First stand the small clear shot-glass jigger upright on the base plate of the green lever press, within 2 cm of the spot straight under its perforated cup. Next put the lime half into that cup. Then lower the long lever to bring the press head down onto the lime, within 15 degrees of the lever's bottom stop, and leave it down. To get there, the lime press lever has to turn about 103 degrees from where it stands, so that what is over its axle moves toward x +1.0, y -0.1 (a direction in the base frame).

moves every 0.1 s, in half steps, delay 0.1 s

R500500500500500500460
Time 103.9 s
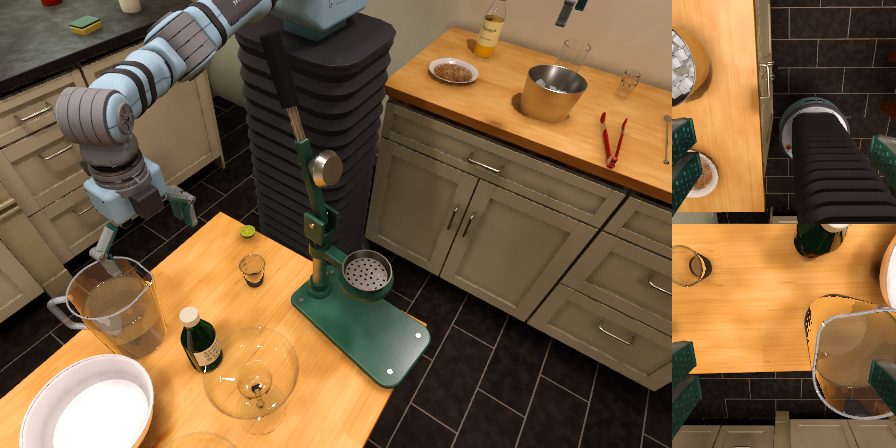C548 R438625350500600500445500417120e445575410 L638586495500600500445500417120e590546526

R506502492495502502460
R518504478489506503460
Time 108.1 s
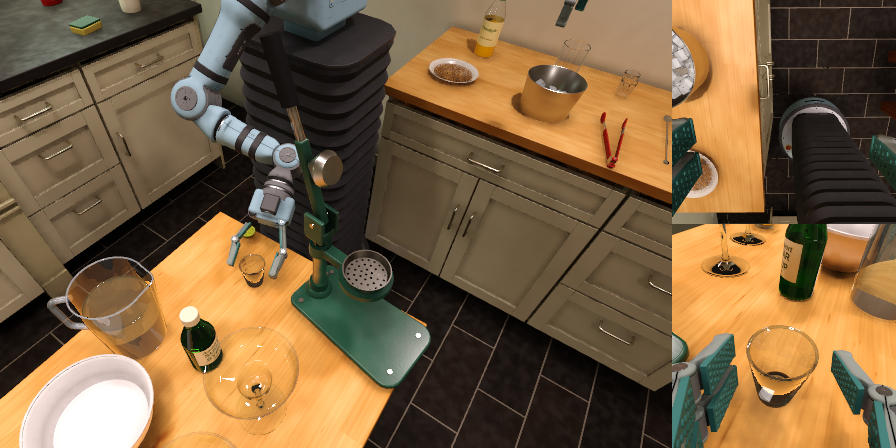C548 R470663369476541412403487521074e433621447 L638586494500600500445500417120e590546526

R498504487
hold
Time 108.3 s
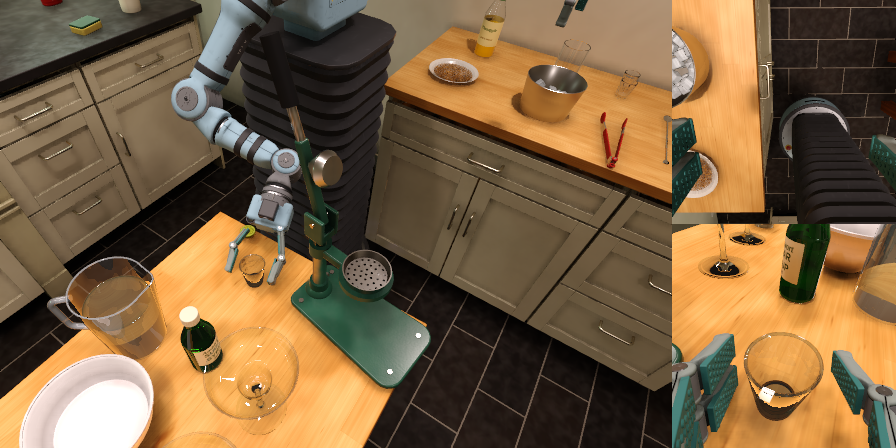C548 R470664366476542412403488520074e434621446 L638586495500600500445500417120e590546526

R500500500
R498500499500500500460
hold
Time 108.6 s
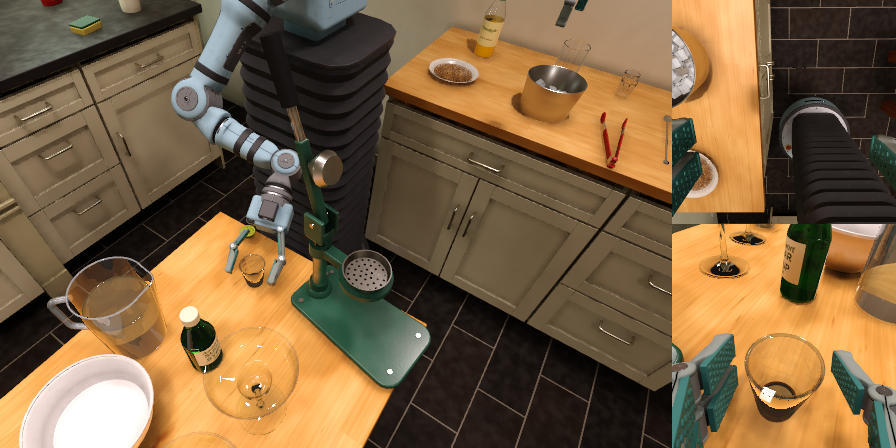C548 R470664366476542412403488520074e434621445 L638586495500600500445500417120e590546526

hold
hold
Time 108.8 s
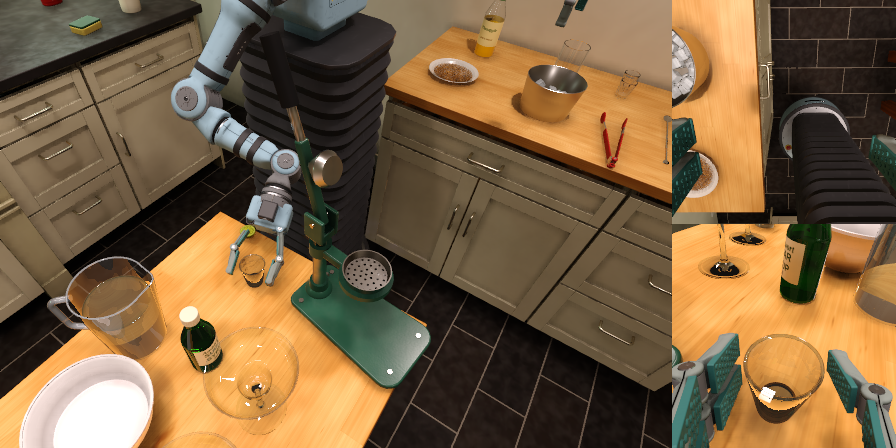C548 R469664366476542412403488520060e434621445 L638586495500600500445500417120e590546526

hold
hold
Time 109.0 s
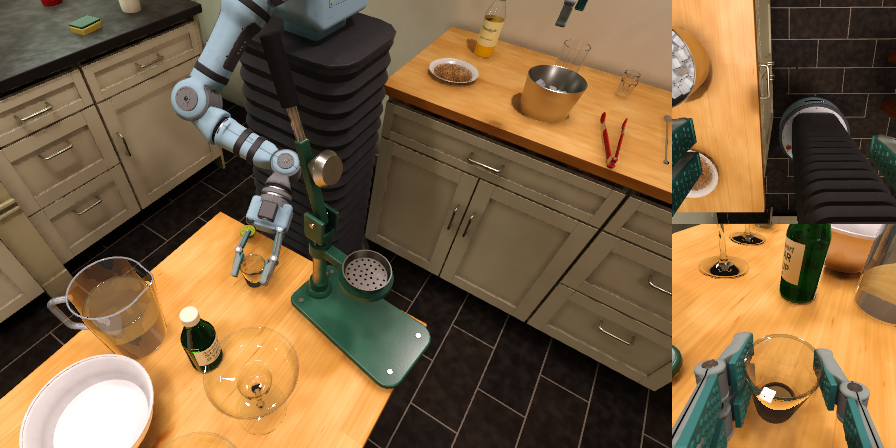C548 R469664366476542412403488520046e434621445 L638586495500600500445500417120e590546526

hold
hold
R513488514501500503500
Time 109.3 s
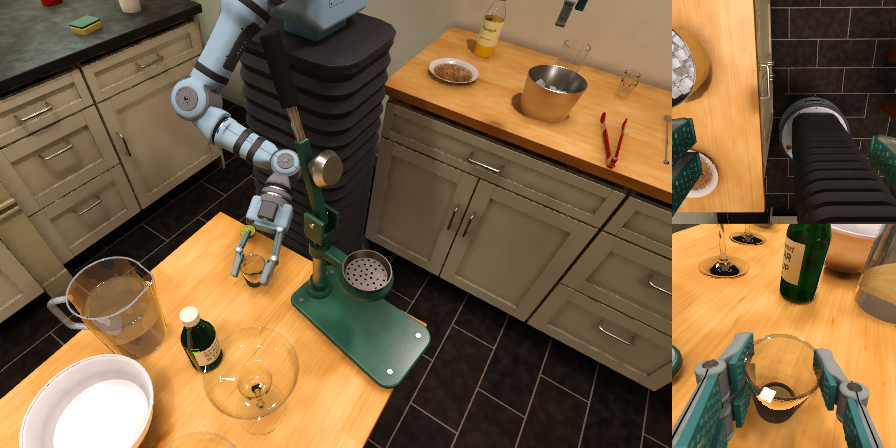C548 R469664366476542412403488520046e434621445 L638586495500600500445500417120e590546526

R531474528501502503500
R553472537
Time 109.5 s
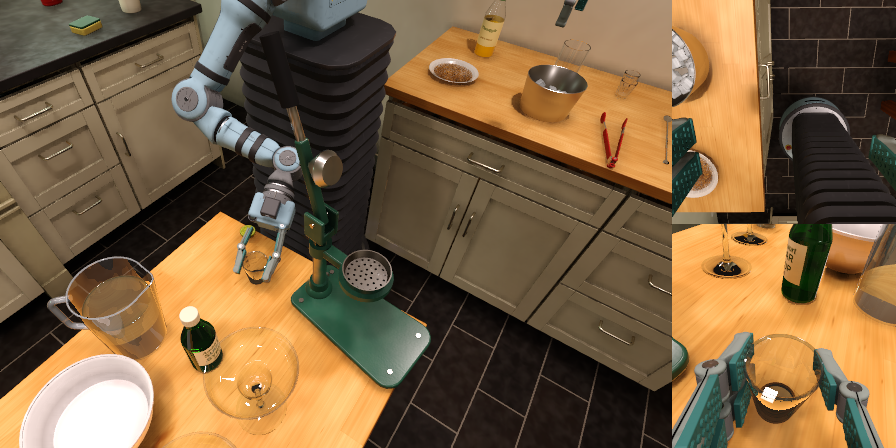C548 R471662368476542413403486520046e434621446 L638586494500600500445500417120e590546526

R571476545
R586480543498502499500
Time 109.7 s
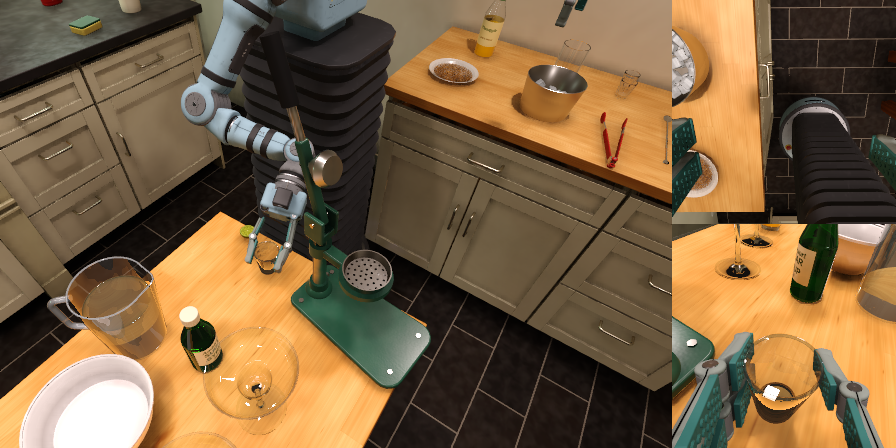C548 R478659373475542413403486521046e437625448 L637586494500600500445500417120e590546526

R594482536
R599486519500502500500
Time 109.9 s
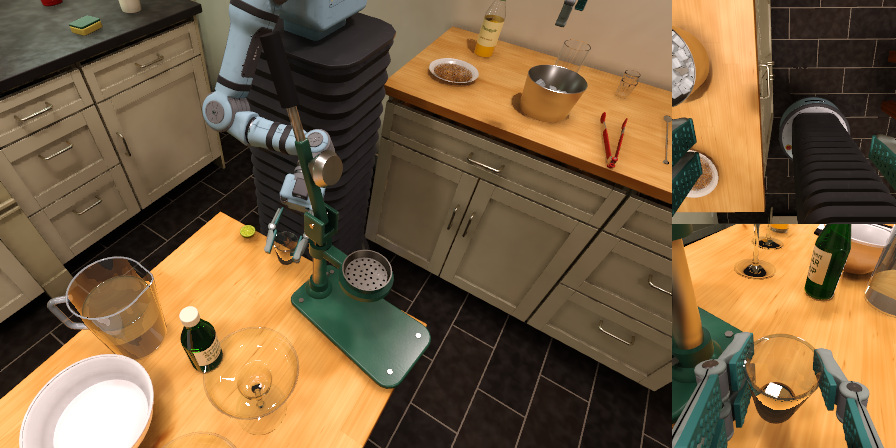C548 R487657377474542413403486522046e446632454 L638586495500600500445500417120e590546526

R604488501
R601490481498500499500 L500500500
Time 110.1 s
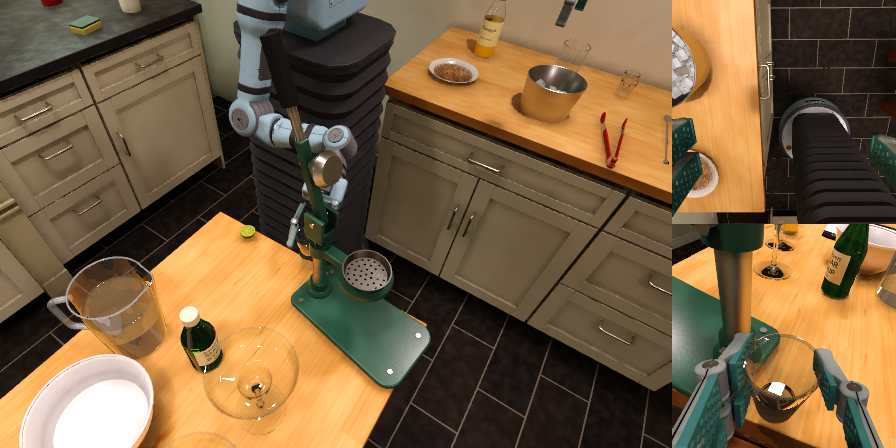C548 R498656379472542414404486524046e459637459 L638586495500600500445500417120e590546526

R597492468499500497500
R589498461
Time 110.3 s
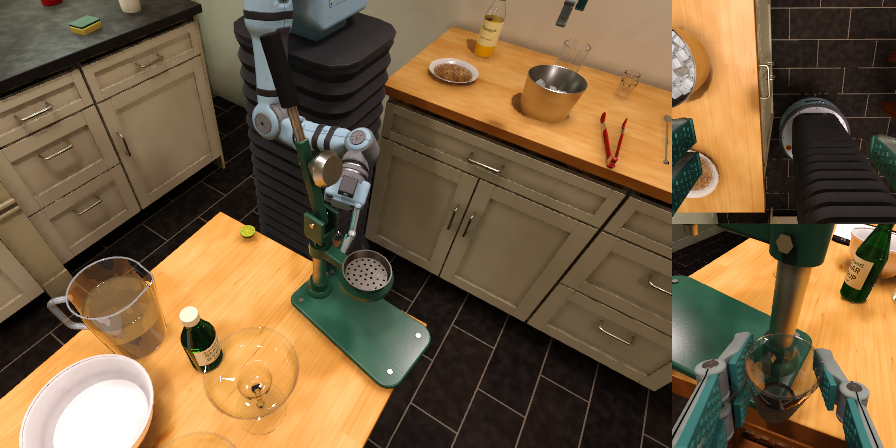C548 R509655376471541414404486525046e473638459 L638586495500600500445500417120e590546526

R579502458501498498500
R561506462
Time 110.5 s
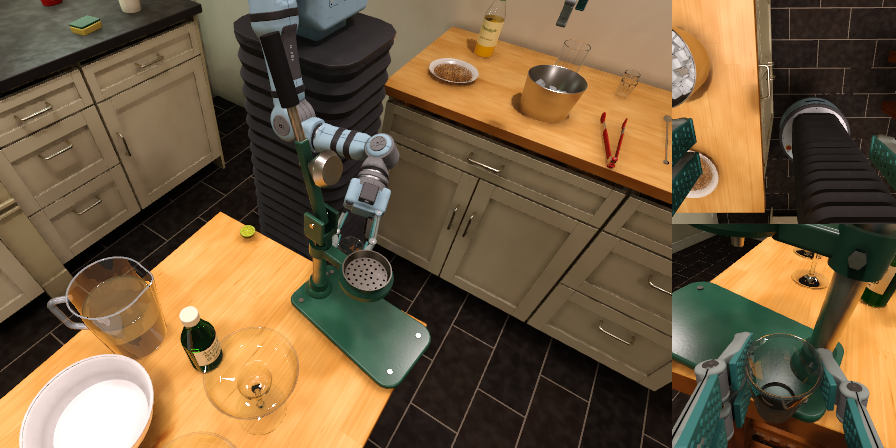C548 R518655371471541414404486526046e484637456 L638586495500600500445500417120e590546526

R543508471
R525506484
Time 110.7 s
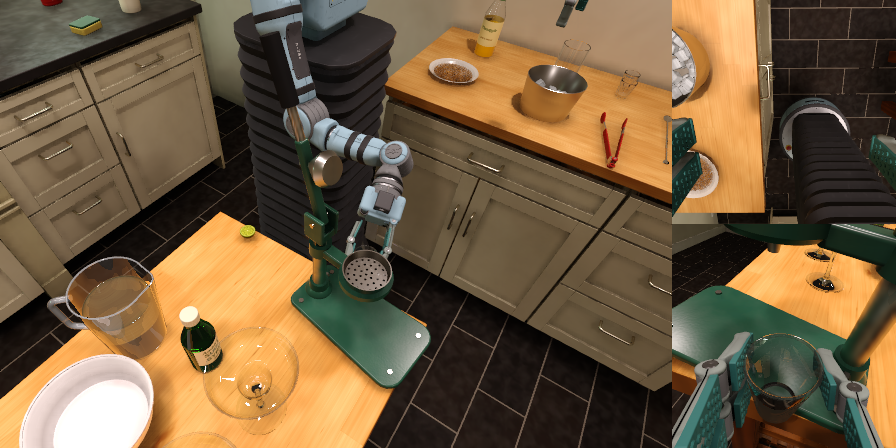C548 R525656367471541414404486526046e492634453 L638586495500600500445500417120e590546526

hold
hold
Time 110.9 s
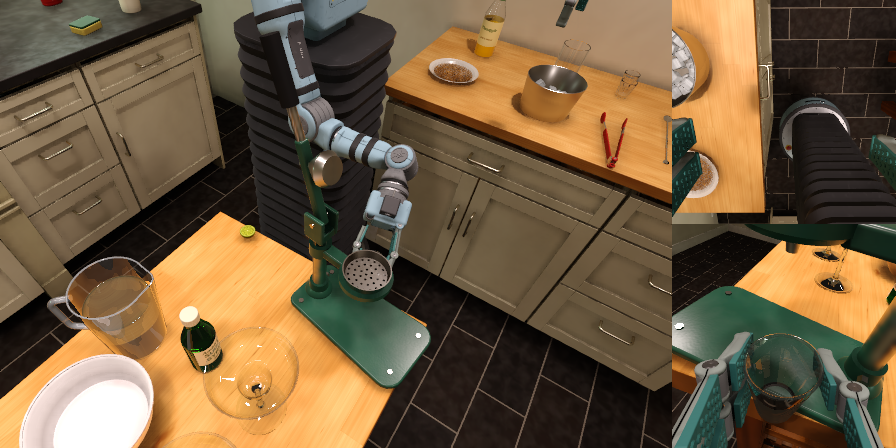C548 R527657366472542414404486525046e494632451 L638586495500600500445500417120e590546526

hold
R494500481
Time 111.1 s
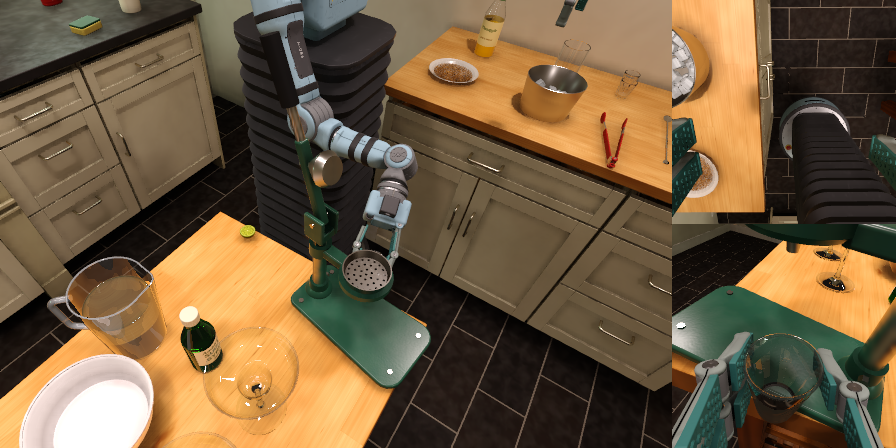C548 R527657366472542414404487524046e494632451 L638586495500600500445500417120e590546526

R488500459
R485502442
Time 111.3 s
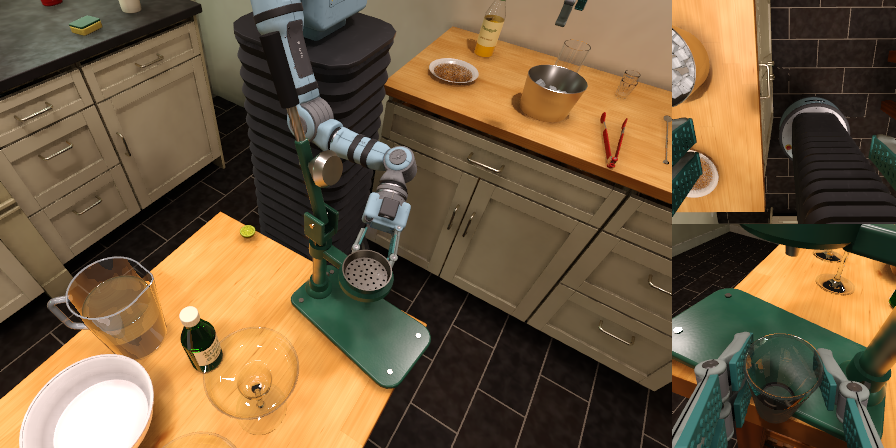C548 R526657363472541414404487525046e494632450 L638586495500600500445500417120e590546526

R484502432501500498500
R484500437
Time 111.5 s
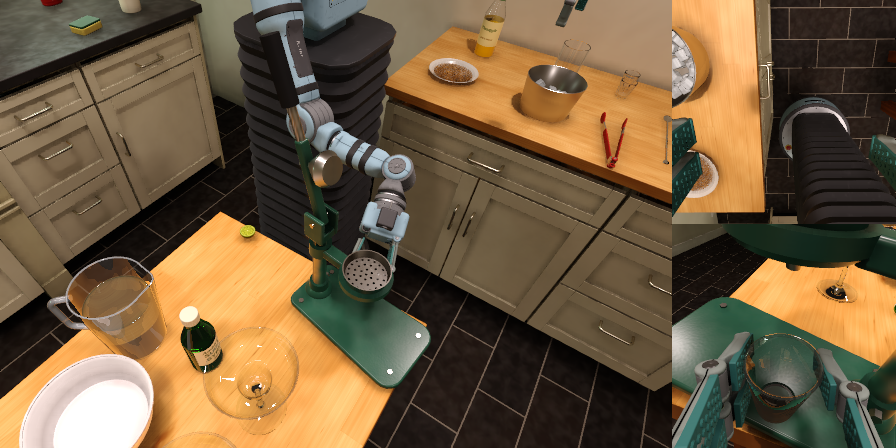C548 R524657358471541414404486525046e494630445 L638586495500600500445500417120e590546527

R484500444
R488502462
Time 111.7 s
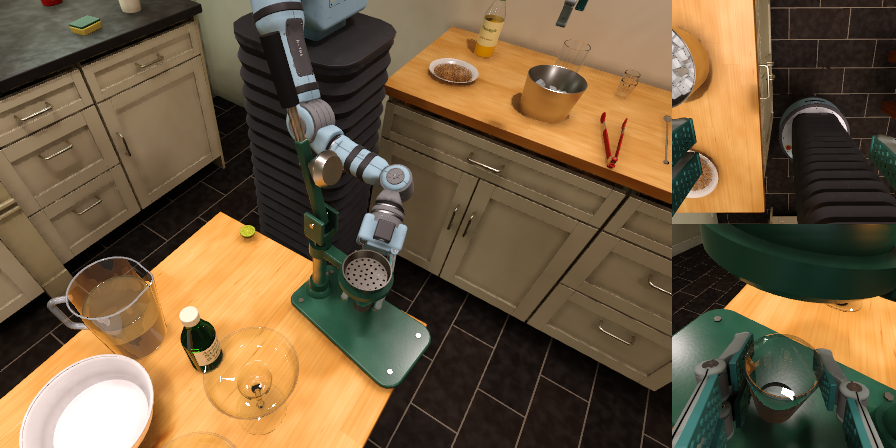C548 R522657349471542414404487526046e495627440 L638586494500600500445500417120e590546527

R493506478
R498510490
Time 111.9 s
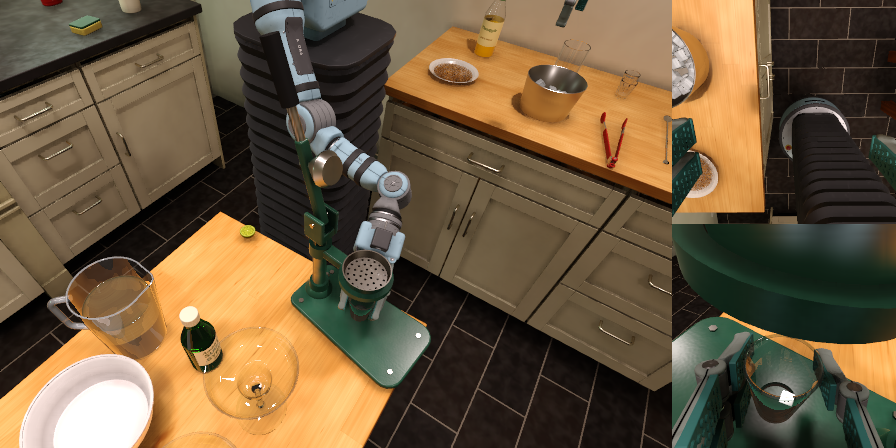C548 R521658345471542414404487525046e495625437 L638586495500600500445500417120e590546527

R499510497500500500522
R500508500
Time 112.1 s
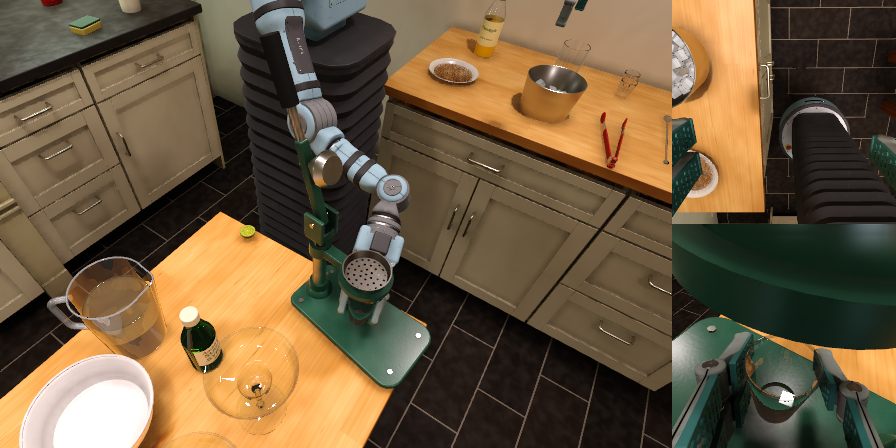C548 R521659344472542414404487525046e496624436 L638586495500600500445500417120e590546527

hold
hold
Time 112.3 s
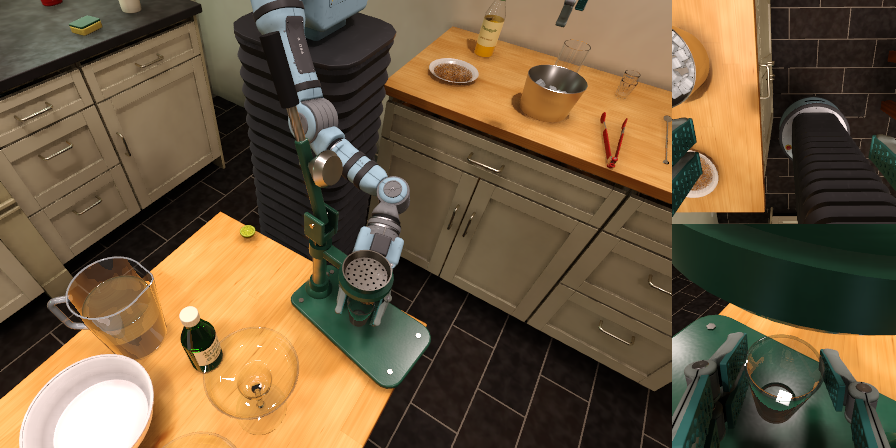C548 R521660344471542414404487525063e496623436 L638586495500600500445500417120e590546526

hold
hold
R506496523
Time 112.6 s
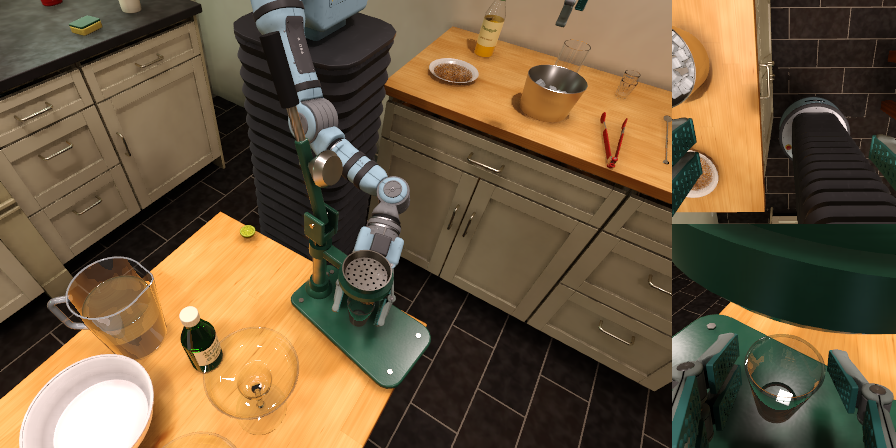C548 R521660344472542414404487525068e496623436 L638586495500600500445500417120e590546526

R511492547
R516490568501500498500
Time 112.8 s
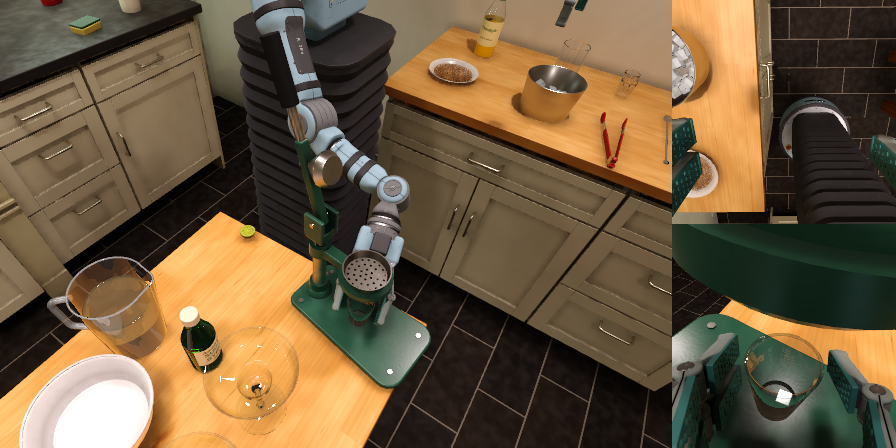C548 R521660346472542414404487525068e495625437 L638586495500600500445500417120e590546526

R517488579503504495500
R509488577508510486500
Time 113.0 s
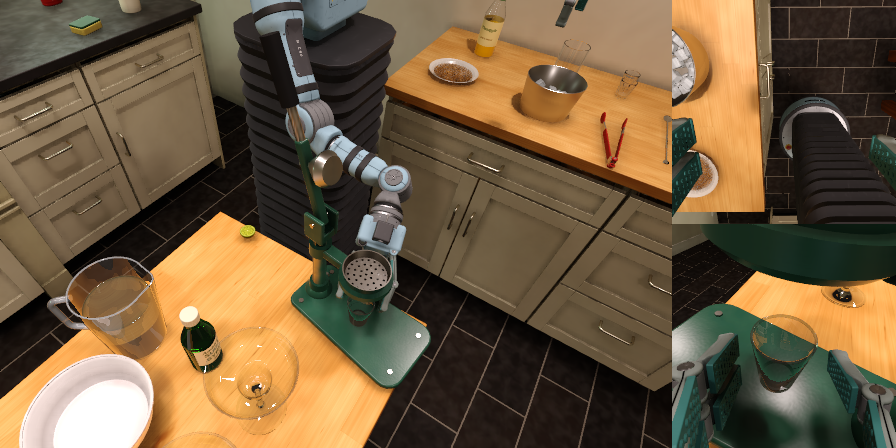C548 R523658353472543414404487525068e494628442 L638586495500600500445500417120e590546526

R493492569511514479500
R466496559513516475500
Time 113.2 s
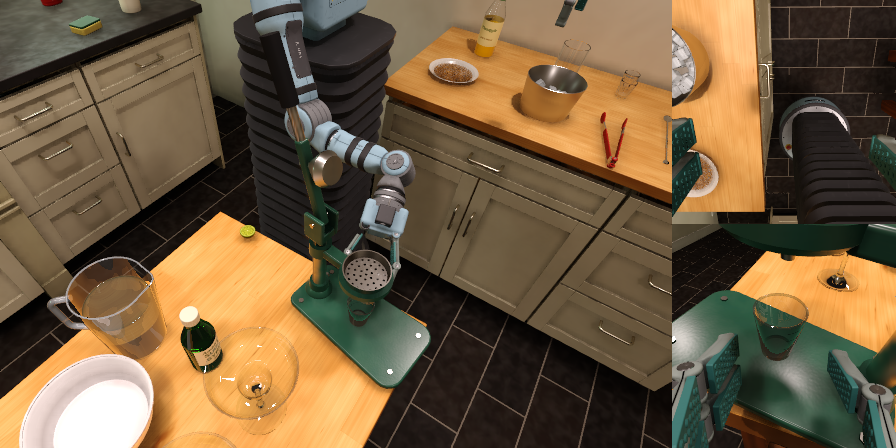C548 R525657362473547416404492527068e493631447 L638586495500600500445500417120e590546526

R444500554516518474490
R425502551516520474500
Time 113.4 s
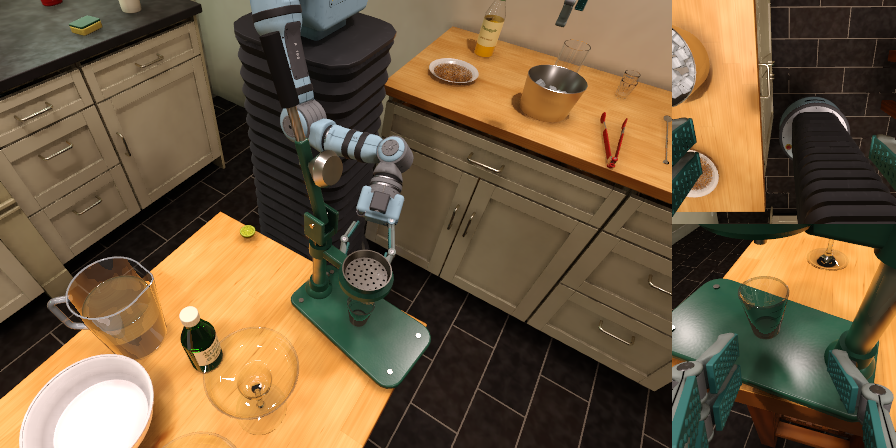C548 R522656369473553420405500531068e488634450 L638586495500600500445500417120e590546526

R414504547515520476500
R410504545516520479500
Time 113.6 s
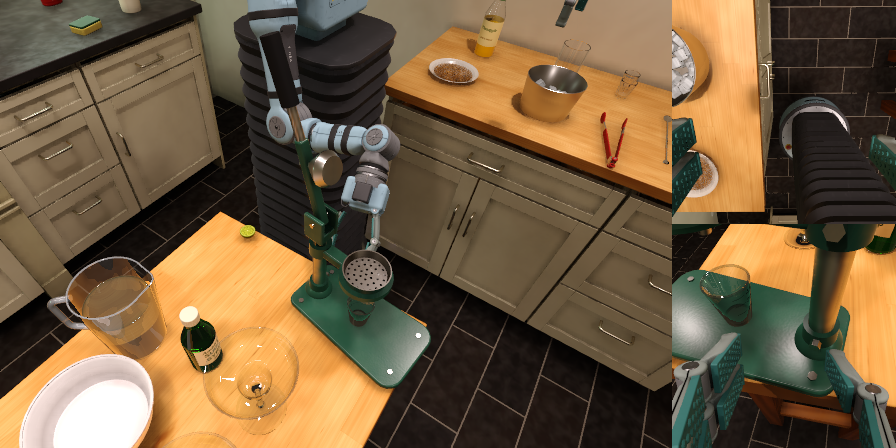C548 R516656373474559424407506535064e479635450 L638586495500600500445500417120e590546527

R409502542517522482500
R407502543517524484500
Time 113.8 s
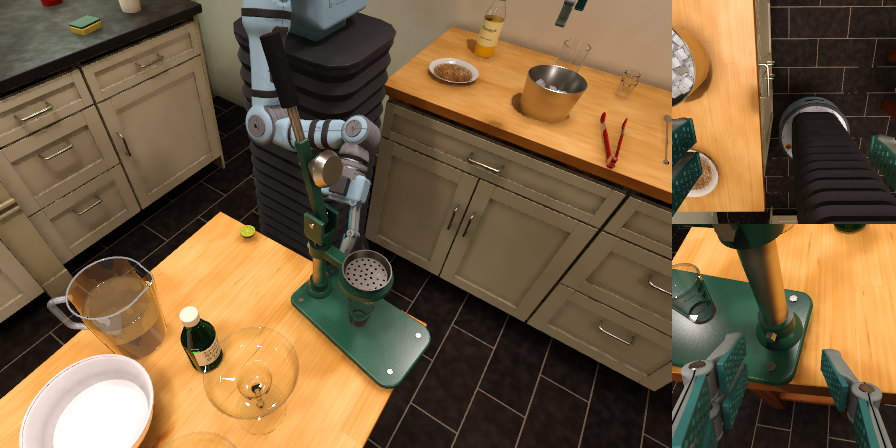C548 R505657380476567430411513543058e468635449 L638586495500600500445500417120e590546527

R409502542516524486500
R407500548517528489500
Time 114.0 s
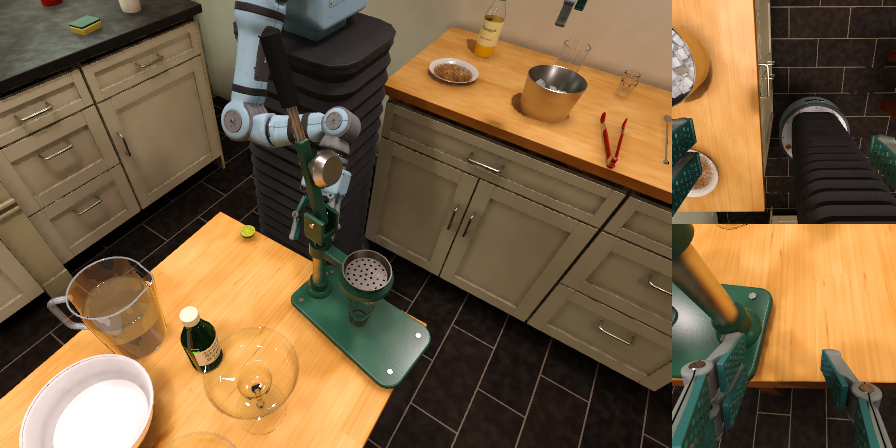C548 R495657385476572435415517551058e455631445 L638586495500600500445500417120e590546527

R410496550518530492500
R421494551518530496500
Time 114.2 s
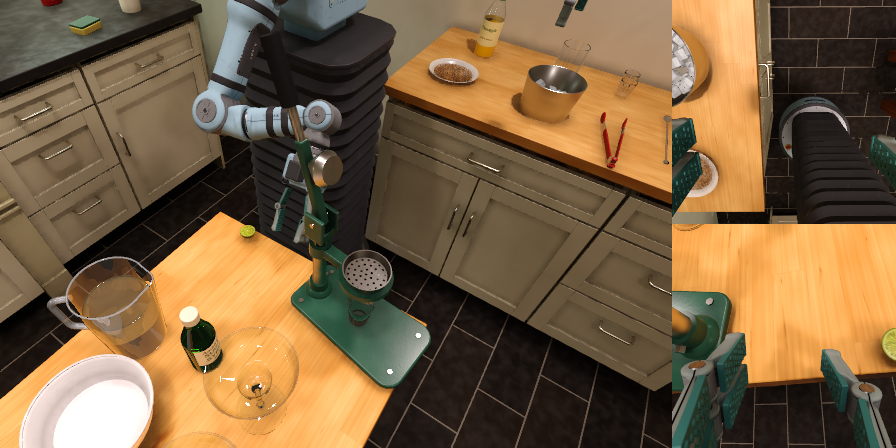C548 R485657390474577442421518559058e442623440 L638586495500600500445500417120e590546527

R431492549517528498500
R446492542515524501500
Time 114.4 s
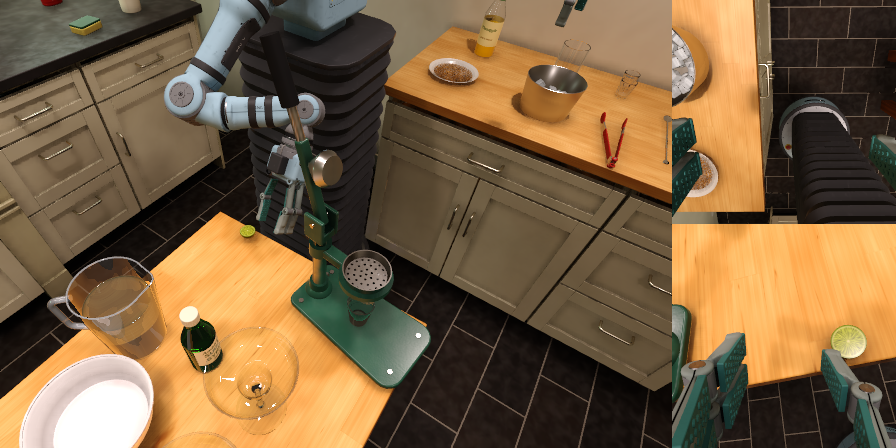C548 R476656396471581449428517568058e433612434 L637586495500600500445500417120e590546527

R462494534512520502500
R481496519508514502500
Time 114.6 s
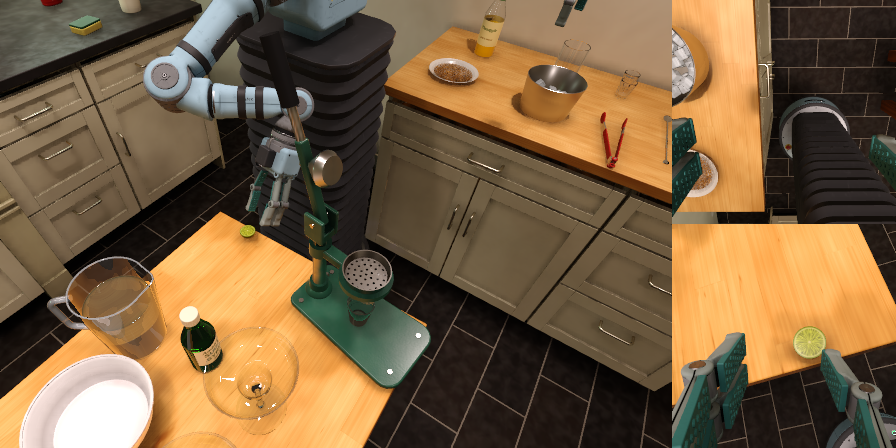C548 R470655401467583455434514574058e429601428 L637586495500600500445500417120e590546527

hold
hold
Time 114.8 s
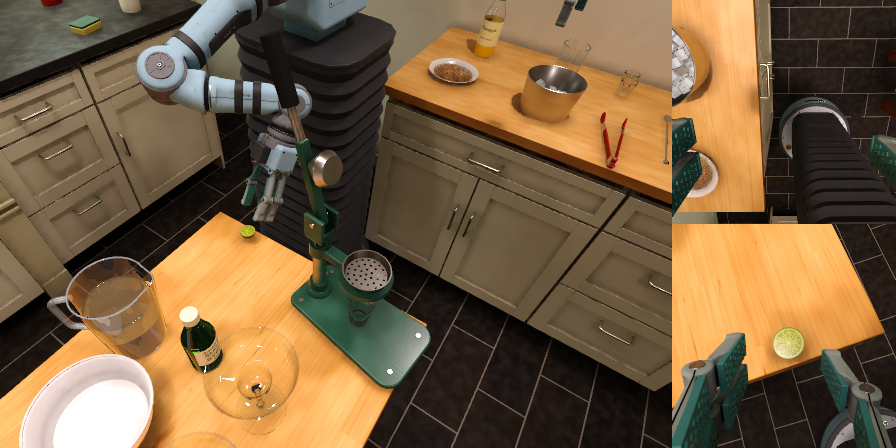C548 R468655403465584458438512577058e428596426 L638586495500600500445500417120e590546527

hold
R490520493502500501500
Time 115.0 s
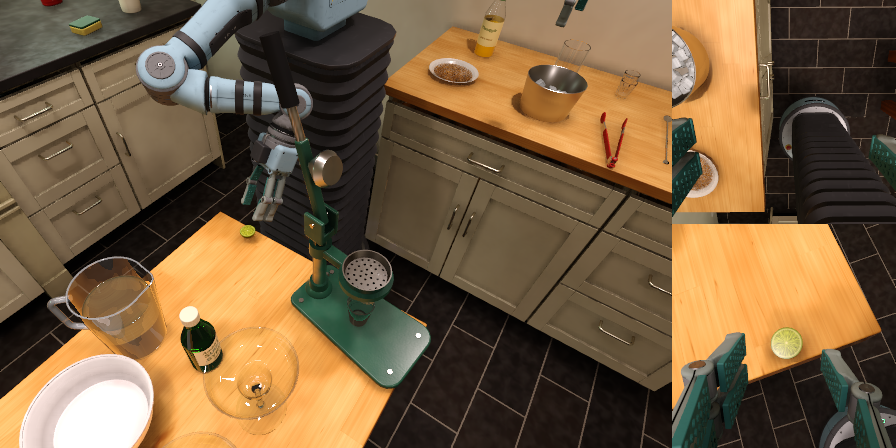C548 R468655403464584459438511578058e429596426 L638586495500600500445500417120e590546527

R483540484
R483544482
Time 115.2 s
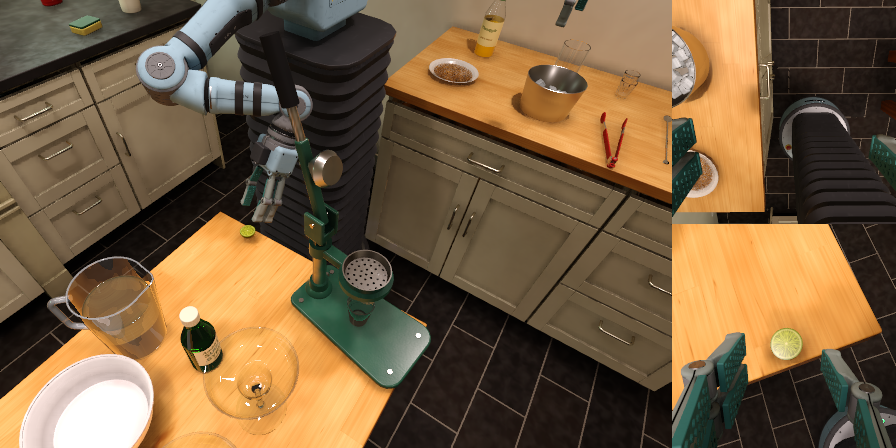C548 R467657402464584460438511578058e428597426 L638586495500600500445500417120e590546526

R485536485
R487530486
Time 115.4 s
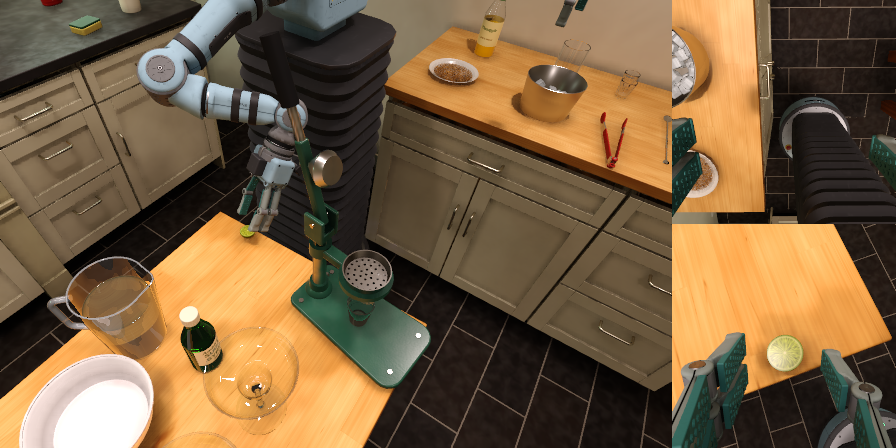C548 R465662400463584460439510578058e428599429 L638586495500600500445500417120e590546526

R490526490
R496514495
